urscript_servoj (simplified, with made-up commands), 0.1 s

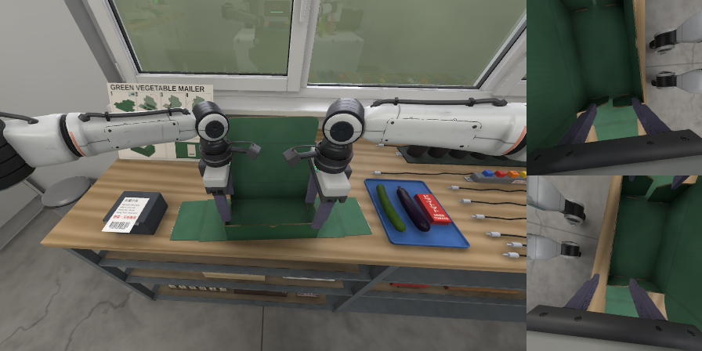R joints 96 35 -101 104 94 -81 -24, 440 -133 117, 0 1 -100, 100 4 0, 70. L joints 90 26 -97 90 91 -83 -25, 483 102 92, -1 0 -100, -100 -2 1, 83. Torso joints 327. Base. Head 0 45. Camera 150 -1 539, 71 0 -71, 0 -100 0
right: servoj([1.6813, 0.6134, -1.7613, 1.8204, 1.6332, -1.4205, -0.4152])
right: rq_move(116)
left: servoj([1.5696, 0.4578, -1.6993, 1.5690, 1.5819, -1.4444, -0.4410])
left: rq_move(90)
set_torso([0.327])
set_base([0.000, 0.000, 0.0000])
set_head([-0.0006, 0.7871])

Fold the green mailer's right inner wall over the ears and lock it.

right: servoj([1.6898, 0.7521, -1.7900, 1.8072, 1.6281, -1.4192, -0.5631])
left: servoj([1.5539, 0.4540, -1.7099, 1.5560, 1.5741, -1.4344, -0.4483])
left: rq_move(89)
set_torso([0.326])
set_base([0.000, 0.000, 0.0002])
set_head([0.0013, 0.7865])
